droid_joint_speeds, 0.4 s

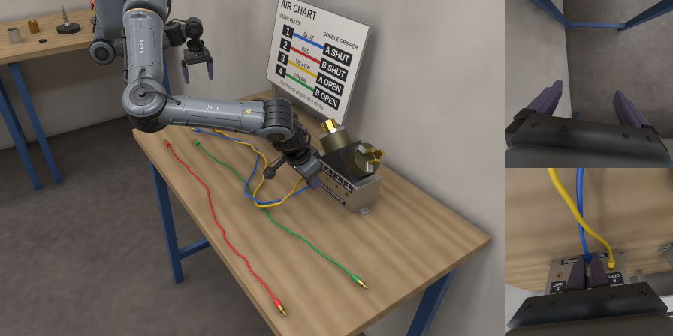R joints -32 53 38 88 -66 -13 48, 350 -627 62, 46 8 -89, -16 99 1, 13. L joints -27 7 -13 133 0 -105 105, 258 191 42, 0 0 -100, -100 -1 0, 94. Torso joints 507. Base. Camera -115 -1340 747, 30 74 -61, 93 -38 -1

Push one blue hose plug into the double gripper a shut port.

[0.04, 0.02, -0.06, -0.02, 0.01, 0.00, 0.00, 1.00, 0.00, 0.00, 0.00, 0.00, 0.00, 0.00, 0.00, 0.00, 0.000, 0.000, 0.000, 0.000]
